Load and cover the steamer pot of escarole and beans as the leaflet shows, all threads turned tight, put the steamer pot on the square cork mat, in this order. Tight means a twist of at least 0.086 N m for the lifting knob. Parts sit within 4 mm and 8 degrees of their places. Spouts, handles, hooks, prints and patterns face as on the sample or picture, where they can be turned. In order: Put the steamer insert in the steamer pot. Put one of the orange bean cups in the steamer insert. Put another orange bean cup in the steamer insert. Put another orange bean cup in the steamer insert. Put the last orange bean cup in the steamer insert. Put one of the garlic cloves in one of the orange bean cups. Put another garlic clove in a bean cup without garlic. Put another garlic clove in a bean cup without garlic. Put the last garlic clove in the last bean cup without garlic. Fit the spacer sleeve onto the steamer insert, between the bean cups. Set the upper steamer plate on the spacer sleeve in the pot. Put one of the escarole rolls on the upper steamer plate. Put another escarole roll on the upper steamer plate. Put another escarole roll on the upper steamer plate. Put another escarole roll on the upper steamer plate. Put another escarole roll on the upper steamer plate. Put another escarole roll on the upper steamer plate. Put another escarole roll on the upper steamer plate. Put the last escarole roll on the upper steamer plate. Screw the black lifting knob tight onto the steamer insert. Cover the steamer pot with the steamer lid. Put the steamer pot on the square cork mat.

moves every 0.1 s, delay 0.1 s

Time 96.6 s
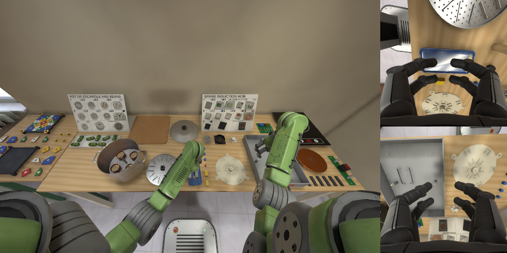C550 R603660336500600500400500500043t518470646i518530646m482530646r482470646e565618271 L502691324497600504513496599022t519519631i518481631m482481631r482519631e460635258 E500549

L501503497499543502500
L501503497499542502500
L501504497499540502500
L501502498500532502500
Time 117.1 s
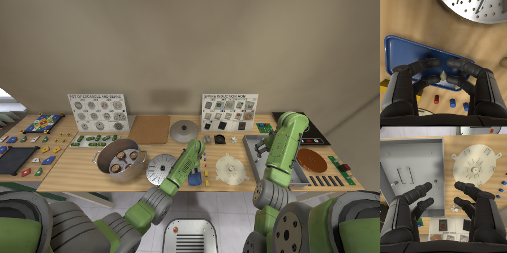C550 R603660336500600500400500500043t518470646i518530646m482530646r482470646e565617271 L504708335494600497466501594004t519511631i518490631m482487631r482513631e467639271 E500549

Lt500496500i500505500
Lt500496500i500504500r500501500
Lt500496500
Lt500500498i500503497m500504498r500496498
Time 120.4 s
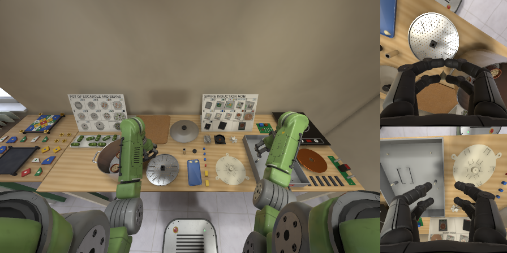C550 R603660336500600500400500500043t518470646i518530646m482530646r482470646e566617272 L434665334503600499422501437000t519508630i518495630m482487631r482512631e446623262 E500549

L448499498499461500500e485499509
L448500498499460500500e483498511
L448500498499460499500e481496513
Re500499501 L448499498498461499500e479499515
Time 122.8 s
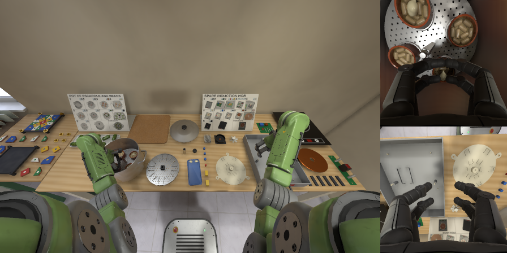C550 R603658336500600500400500500043t518470646i518530646m482530646r482470646e566616271 L386692332508600499535497406000t519508630i518495630m482487631r482512631e428632271 E500549

L500507498
L500506499500500500500
L500504500t500501500i500499499m500503498r500498499
Lt500505500i500493500m500500499r500501499
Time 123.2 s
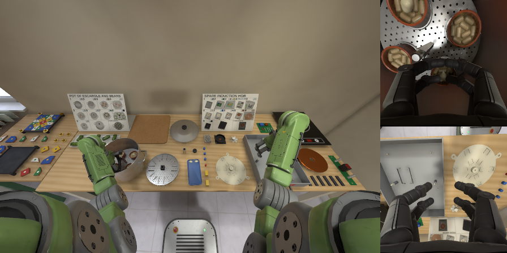C550 R603658336500600500400500500043t518470646i518530646m482530646r482470646e566616271 L386694332508600500535497406000t519509630i518494630m482488631r482513631e428633271 E500549

Lt500508500i500490500m500498500r500503500
Lm500497500
hold
Lt500501500m500496501r500501500
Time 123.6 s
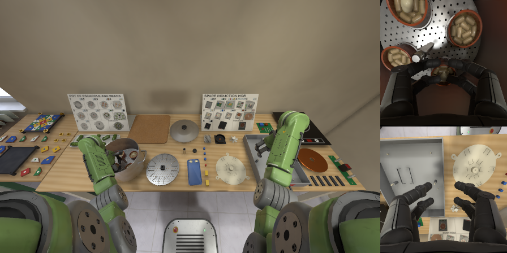C550 R603658336500600500400500500043t518470646i518530646m482530646r482470646e566616271 L386695332508600500535497406014t519516630i518486630m482487630r482515631e428633271 E500549

hold
L500499499m500496502
L500496499
L500492499500499500500t500502500i500497500m500494502r500503500
L500491501500493500500t500507500i500492500m500492500r500508500
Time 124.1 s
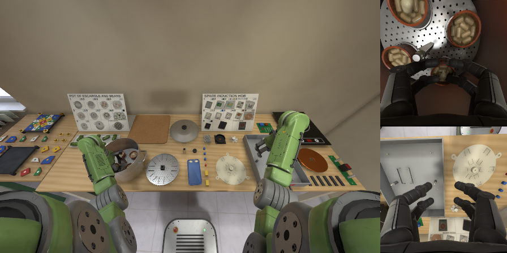C550 R603658336500600500400500500043t518470646i518530646m482530646r482470646e566616271 L386693332508600500535497407016t519516630i518484631m482483631r482515631e428633271 E500549

L501493502499487500500m500494499
L501495503499483500500
L500495503499481500500t500501500i500499500m500501500r500501500
L500496503501481500500t500505501i500495500m500496500r500505500
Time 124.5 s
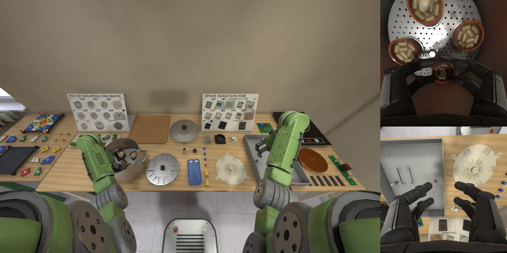C550 R603658336500600500400500500043t518470646i518530646m482530646r482470646e566616271 L386691333508600500556496418029t519523630i518477631m482477630r482522631e428633272 E500549

L499498502503481499500t500510501i500490501m500490501r500510501
L499499500504481499500t500513506i500486506m500486506r500514506
L499499500505482499500i500489506m500489506
L499499499505485499500
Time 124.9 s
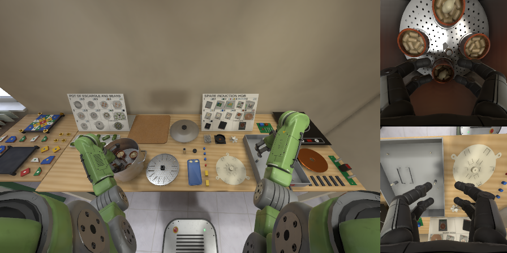C550 R603658336500600500400500500043t518470646i518530646m482530646r482470646e566616271 L386690335508599509579499439055t519536636i518464636m482464636r482535636e429635270 E500549

L499499499505489499500
L500500499503494499500
hold
hold
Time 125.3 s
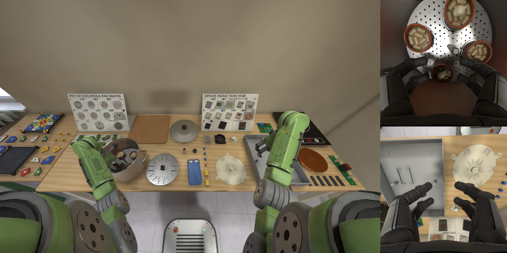C550 R603658336500600500400500500043t518470646i518530646m482530646r482470646e566616271 L386690335508599513584500445057t519536637i518463637m482463637r482536637e429637268 E500549

L500499500500500500500t500501500
L500499499
L500502499
L500505499
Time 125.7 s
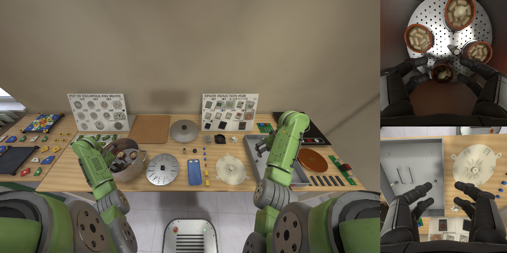C550 R603658336500600500400500500043t518470646i518530646m482530646r482470646e566616271 L386691335508599513584500446058t519537637i518463637m482463637r482536637e429637268 E500549

L499507499
L499508499
L500508500
L500506500
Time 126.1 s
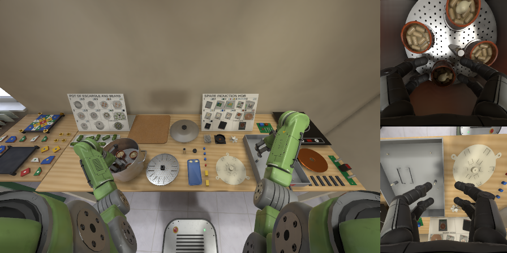C550 R603658336500600500400500500043t518470646i518530646m482530646r482470646e566616271 L385694335509599513584500445058t519537637i518463637m482463637r482536637e429637268 E500549

L500503499499500501500
L500500499
hold
Lt500498498i500503496m500503496r500497496
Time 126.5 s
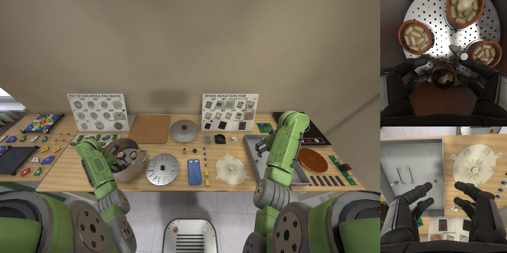C550 R603658336500600500400500500043t518470646i518530646m482530646r482470646e566616271 L385695335508599512584500445055t519536636i518465635m482465635r482535635e429637268 E500549

Lt500495494i500505494m500505494r500495494
Lt500495494i500505494
Li500504497m500504497r500501500
Lm500499501r500501502
Lt500499500
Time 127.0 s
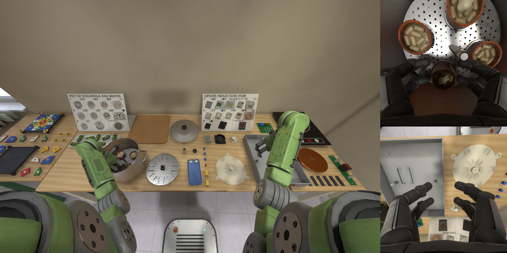C550 R603658336500600500400500500043t518470646i518530646m482530646r482470646e566616271 L385695335508599512584500445046t519532631i518470631m482467632r482535634e429637268 E500549

Lt500500502m500502499r500497499
Lt500500503i500505498m500506497r500493497
Lt500497502i500508497m500510496r500490496
Lt500496501i500508497m500510497r500489497
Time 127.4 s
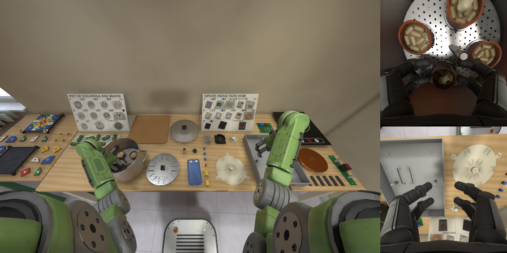C550 R603658336500600500400500500043t518470646i518530646m482530646r482470646e566616271 L385695335508599512584500445039t519530633i518475629m482468631r482533632e429637268 E500549

hold
hold
Lt500502498i500493503m500502500r500497498
L501499499501502500500i500492503
L501499498501504500500r500496497
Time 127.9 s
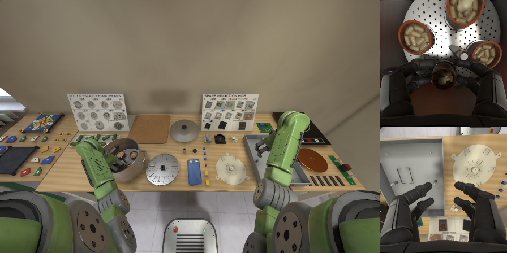C550 R603658336500600500400500500043t518470646i518530646m482530646r482470646e566616271 L385695335508599512584500445037t519529632i518475629m482468631r482533632e429637268 E500549

L502499498500508500500t500501499m500503499
L503499498500512500500m500504498r500495497
L503500497500516500500r500495498
L503500497500518500500m500505498r500494498
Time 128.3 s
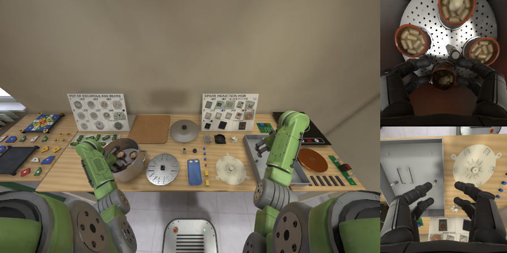C550 R603658336500600500400500500043t518470646i518530646m482530646r482470646e566616271 L386695334510599511572500431044t519530631i518470630m482467631r482532630e429637268 E500549

L502499497500517500500m500506498
L502499497500514500500
L502499498500510500500m500507498r500493499
L502499498499506500500t500502501i500497502m500504500r500496501
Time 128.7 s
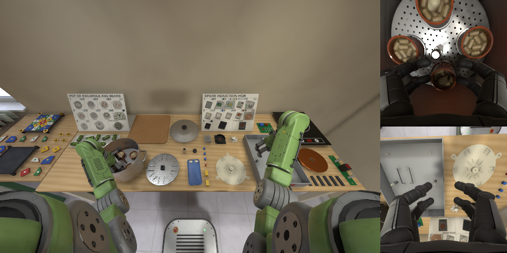C550 R603658336500600500400500500043t518470646i518530646m482530646r482470646e566616271 L387695334512599509557501418044t519530631i518470631m482468631r482532630e429636269 E500549

L501499498499503500500t500506506i500493506m500500506r500500507
Lm500499507r500501507
L500499499m500499506r500501506
Lm500499503r500501503
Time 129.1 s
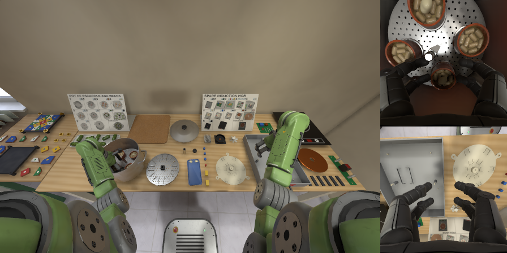C550 R603658336500600500400500500043t518470646i518530646m482530646r482470646e566616271 L387695333512599507554500416056t519536636i518464636m482466637r482534637e429636269 E500549

Lm500498500r500502500
L500499499m500498499
L500494499r500502498
L500488499
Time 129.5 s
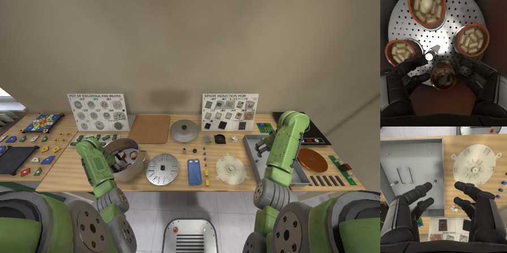C550 R603658336500600500400500500043t518470646i518530646m482530646r482470646e566616271 L387694333512599507554500416057t519536637i518463636m482464637r482535637e429636269 E500549

L500485499
L501486499
L501492499
hold
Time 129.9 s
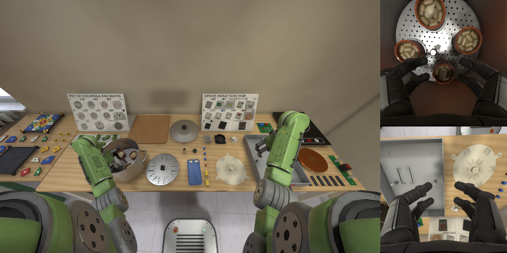C550 R603658336500600500400500500043t518470646i518530646m482530646r482470646e566616271 L388689334512599508554500416057t519536637i518463636m482464637r482536637e428635269 E500549

hold
L500499499
L500498499
L500493499
L500484499
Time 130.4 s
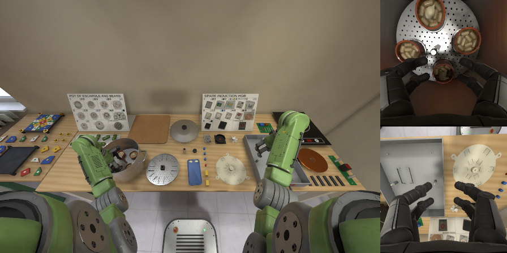C550 R603658336500600500400500500043t518470646i518530646m482530646r482470646e566616271 L387688333512599507554500416057t519536637i518463636m482464637r482536637e428634269 E500549

L502471501
L503460502t500498497i500503496m500502496r500497496
L505456502501503500500t500492494i500509494m500508494r500492494
L509460501501508501500t500489494i500512495m500511494r500488495
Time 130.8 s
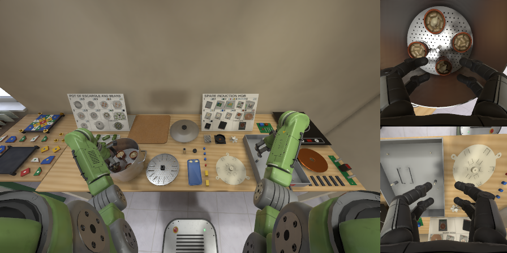C550 R603658336500600500400500500043t518470646i518530646m482530646r482470646e566616271 L389673334512599508553501415051t519534634i518467633m482467634r482533633e428629271 E500549

L519473501501519503500t500491496i500511497m500511496r500489497
L530486502502529504500i500506499m500506499r500494499
L537494503503537505500t500497500i500506500m500505500r500494500e520494492
Re501503501 L541498504503542506500t500497500i500505500m500505500r500495500e521496491
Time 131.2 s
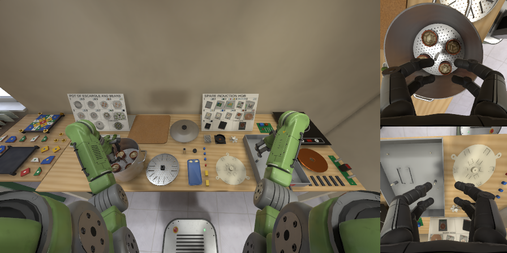C550 R603659336500600500400500500043t518470646i518530646m482530646r482470646e566616271 L400665336509599507515506401032t519525630i518477631m482476631r482523631e434626268 E500549

L543500504502543506500i500501500m500501500r500499500e520497491
L543500504502543506500t500496499i500503498m500503498r500497498
L543499504502543506500t500497500i500502500m500502500r500499500
L543500504501544506500t500501500i500503499m500503499r500497499
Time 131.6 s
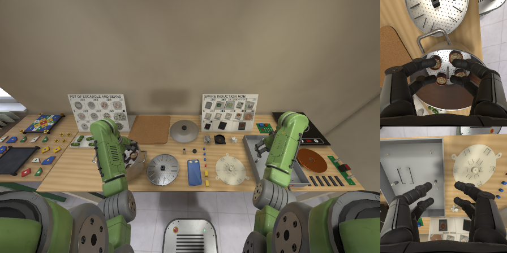C550 R603660336500600500400500500043t518470646i518530646m482530646r482470646e566618271 L419666338503600507451507413024t519520630i518480630m482480630r482520630e442626264 E500549

L542500504500544505500t500499499i500506498m500506498r500494498
L542500503499543505500t499500500i500501500m500500501r500499500
L542499504499543505500t500497499i500503499m500502499r500497499
L542500504499543505500t500499501i500497502m500498502r500503502
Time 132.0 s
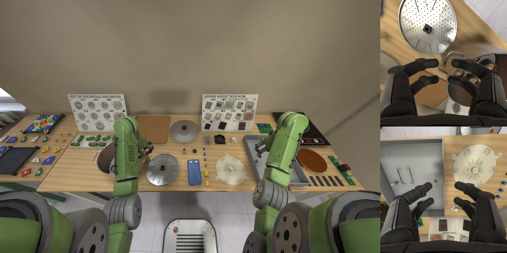C550 R603660336500600500400500500043t518470646i518530646m482530646r482470646e566618272 L437666340498600505407500462021t518520630i518484629m482483630r482517629e448624263 E500549

L543502504498544505500t500499501e511492501
L542505504497543505500m500498501e511491503
L542509503497543505500
L542513504497543505500
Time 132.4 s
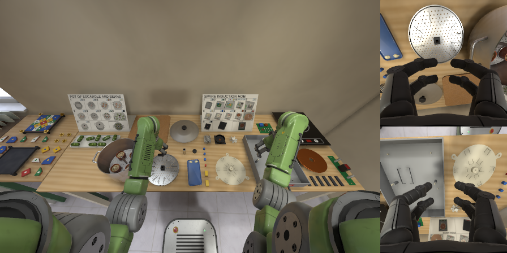C550 R603660336500600500400500500043t518470646i518530646m482530646r482470646e566618272 L458669342491600504407490535022t518519631i518481631m482481631r482519631e452621264 E500549

L542516504496544505500
L542518504495543504500
L542520504495543504500
L542520504494543504500
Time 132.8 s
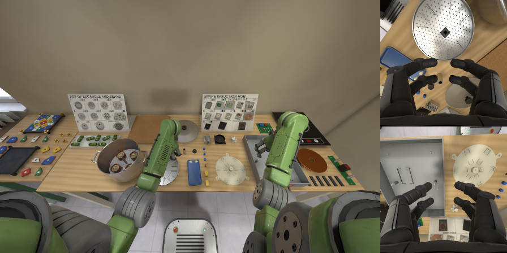C550 R603660336500600500400500500043t518470646i518530646m482530646r482470646e566618271 L477678344486599503450490586022t518519631i518481631m482481631r482519631e459621269 E500549

L542519503494543504500
L541519503494541504500
L535521503494535503500
L526521502495527502500
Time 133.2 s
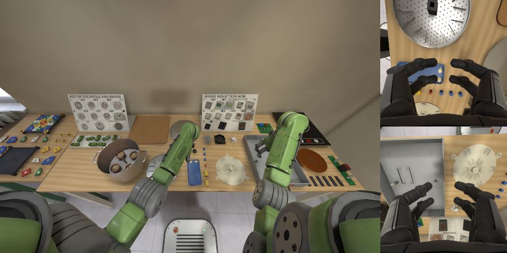C550 R603660336500600500400500500043t518470646i518530646m482530646r482470646e565618271 L492686346481598503500497600022t518519631i518481631m482481631r482519631e467620276 E500549

L513519501498515500500
L504515500500505499500
L499509499500501499500
hold
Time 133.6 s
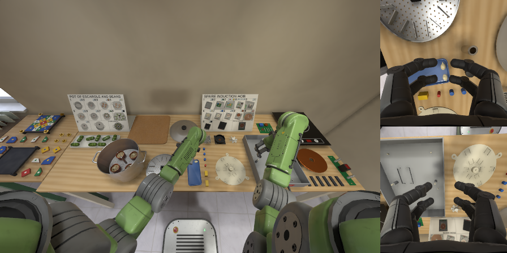C550 R603660336500600500400500500043t518470646i518530646m482530646r482470646e565618271 L496693346481598503514500599022t518519631i518481631m482481631r482519631e470621278 E500549

hold
hold
L499506499
L498513499500499500500
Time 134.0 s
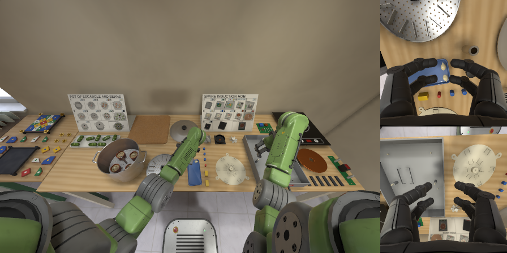C550 R603660336500600500400500500043t518470646i518530646m482530646r482470646e565618271 L496694346481598503514500599022t518519631i518481631m482481631r482519631e470622278 E500549

L498519498500498500500
L498523497
L498521497
L498516499501500500500
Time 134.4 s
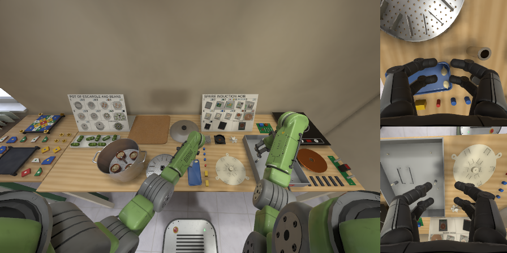C550 R603660336500600500400500500043t518470646i518530646m482530646r482470646e565618271 L496704346481598502512500599022t518519631i518481631m482481631r482519631e470625278 E500549

L499510498
L499507496
L499505496
L499504497
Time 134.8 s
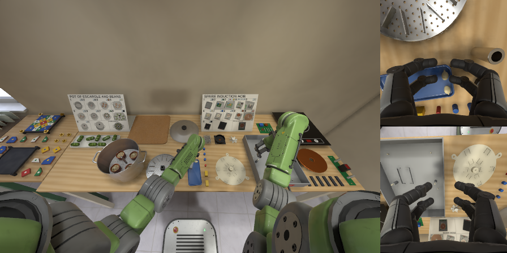C550 R603660336500600500400500500043t518470646i518530646m482530646r482470646e565618271 L495707345481598503512500599022t518519631i518481631m482481631r482519631e470626278 E500549

L499502498
hold
L499500499
Lt500496500i500503500m500503500r500497500
Lt500494500i500505500m500505500r500495500
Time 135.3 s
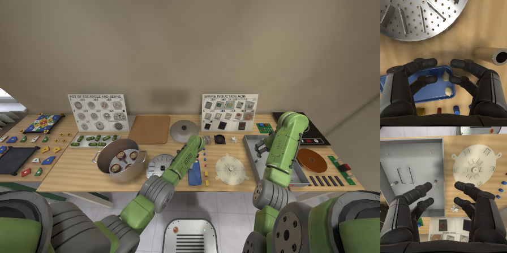C550 R603660336500600500400500500043t518470646i518530646m482530646r482470646e565618271 L496707345481598503512499599021t518519631i518481631m482481630r482519631e470627278 E500549

Li500505500
Lt500496500i500505500m500505500r500495500
Lt500497500i500505500m500505500r500495500
Li500505500m500505500r500495500
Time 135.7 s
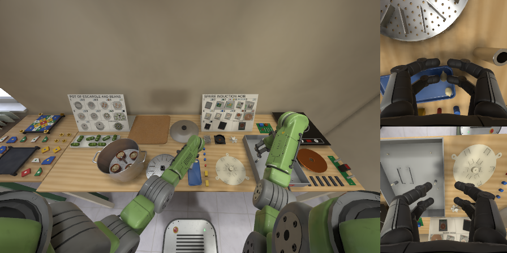C550 R603660336500600500400500500043t518470646i518530646m482530646r482470646e565618271 L495708345481598503512500599008t518512631i518488631m482487631r482513631e470627278 E500549

Lt500497500i500505500m500502500r500498500
Lt500496500i500505500m500500499r500500499
Lt500496500i500505500m500500499r500500499
Lt500496500i500504500
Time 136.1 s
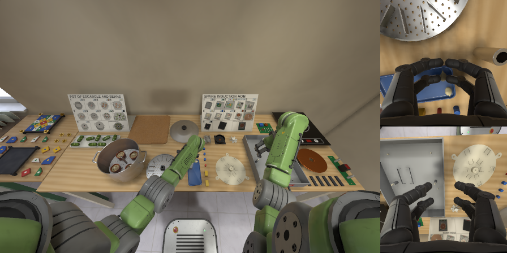C550 R603660336500600500400500500043t518470646i518530646m482530646r482470646e565618271 L495708345481598503512500599000t518508631i518493631m482487631r482513631e470627278 E500549

Lt500496500
Lt500500499i500503498m500503499r500497499
L499498499
L499495499t500499498i500504497m500504498r500496498
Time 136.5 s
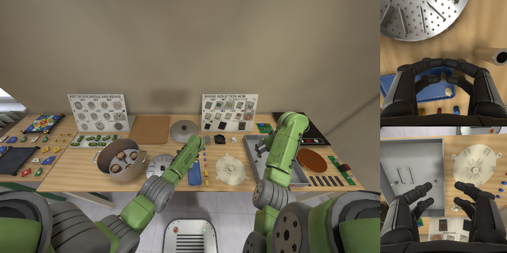C550 R603660336500600500400500500043t518470646i518530646m482530646r482470646e565618271 L495707345481598503512500599000t518508631i518494631m482487631r482512631e470627278 E500549

L499490499r500496499
L499482499m500504498e500491500
L499475499i500503499
L499478499
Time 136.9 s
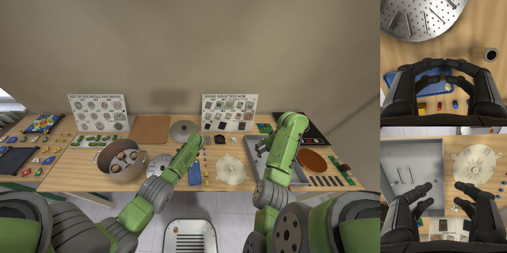C550 R603660336500600500400500500043t518470646i518530646m482530646r482470646e565618271 L495700345481598503512499599000t518507630i518495630m482487631r482512631e470624277 E500549

L499485499
L499492499
hold
hold
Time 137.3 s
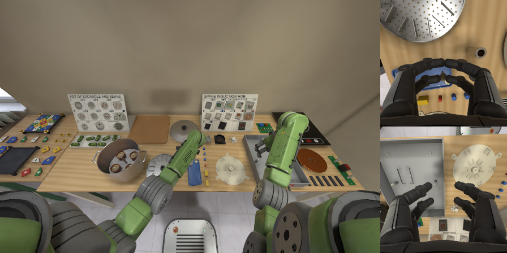C550 R603660336500600500400500500043t518470646i518530646m482530646r482470646e565618271 L495696345481598503512499599000t518508630i518495631m482487631r482512631e469622277 E500549

hold
L499493499
L497485499500498500500
L491475499501494499500
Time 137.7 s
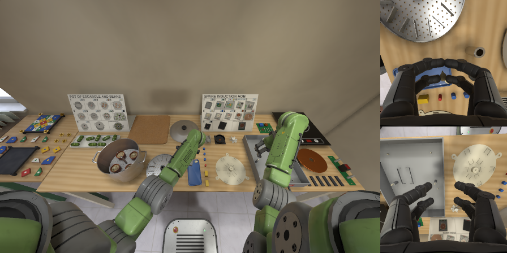C550 R603660336500600500400500500043t518470646i518530646m482530646r482470646e565618271 L495693345481598503511500599000t518508630i518495631m482487631r482512631e469621276 E500549

L484468500502489498500
L471469501503479498500
L459473501504470497500
L453476501505466496500
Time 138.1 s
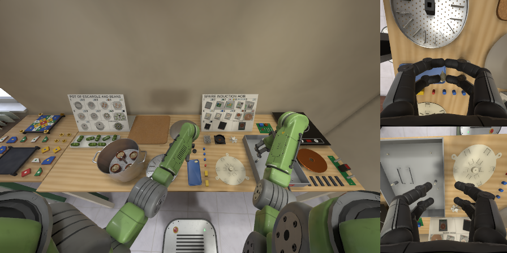C550 R603660336500600500400500500043t518470646i518530646m482530646r482470646e565618271 L481679346485599502475494597000t518508630i518495631m482487631r482512631e463619273 E500549

L451478502505464496500t500499499
L450479502504463496500
L450479502503463496500i500502498
L450480502503463497500e485493500
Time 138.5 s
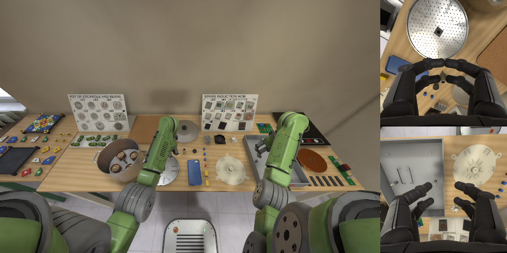C550 R603660336500600500400500500043t518470646i518530646m482530646r482470646e566618271 L463671347490600502433492574000t518508630i518495631m482487631r482512631e455619270 E500549

L450482502503462497500
L448487501502461496500i500502499
L447492501501461496500
L447496502501461496500
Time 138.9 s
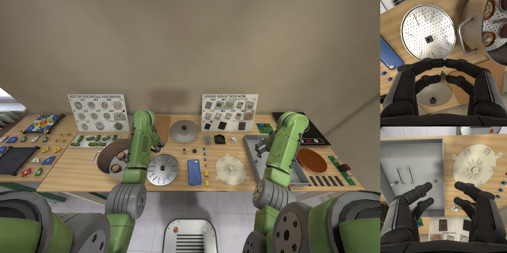C550 R603660336500600500400500500043t518470646i518530646m482530646r482470646e566618272 L438665348497600501401497516000t518508630i518495630m482487631r482512631e448618271 E500549

L447498503501460496500
L447499502500460497500
L447499502499460497500
L447500502499460497500
